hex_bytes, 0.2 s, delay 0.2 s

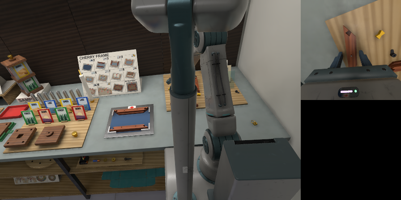R 115 735 854, 0 100 0, 22 0 98, 52. Base. Camera 768, -8 63 77, 99 13 0

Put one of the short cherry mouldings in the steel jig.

8008008007FF8007F5FFF800800800
